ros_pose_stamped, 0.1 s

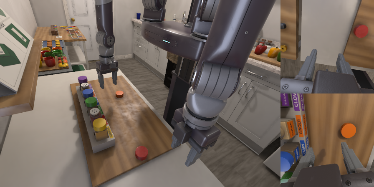R 356 -84 120, 0 0 -100, -98 -19 0, 63. L 298 401 163, 0 0 -100, 0 -100 0, 47. Base. Camera 525 525 495, -43 -71 -57, -88 47 7
right_pose: {position: {x: 0.3565, y: -0.0845, z: 0.1203}, orientation: {x: -0.770, y: 0.638, z: -0.001, w: 0.001}}
right_gripper: {position: 0.0630}
left_pose: {position: {x: 0.2980, y: 0.4008, z: 0.1634}, orientation: {x: -1.000, y: 0.000, z: 0.001, w: 0.002}}
left_gripper: {position: 0.0467}
base: {forward: 0.0000, left: 0.0000, turn_left: 0.000}

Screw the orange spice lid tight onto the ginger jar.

right_pose: {position: {x: 0.3048, y: -0.0996, z: 0.0787}, orientation: {x: -0.847, y: 0.532, z: -0.001, w: 0.001}}
left_pose: {position: {x: 0.2985, y: 0.4010, z: 0.1632}, orientation: {x: -1.000, y: 0.000, z: 0.000, w: 0.002}}
base: {forward: 0.0001, left: -0.0001, turn_left: 0.000}
